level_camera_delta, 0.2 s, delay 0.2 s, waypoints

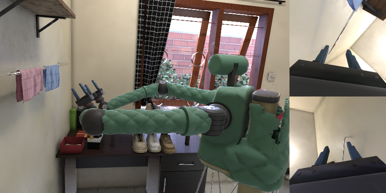R -403 218 1514, -57 -82 9, -81 57 13, 56. L -434 219 1319, -57 -81 9, 80 -58 -14, 56. Base. Camera 1457, 1 19 98, 100 -6 0

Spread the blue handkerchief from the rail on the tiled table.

R500500501500500500500 L500500501500500500500 B478497621
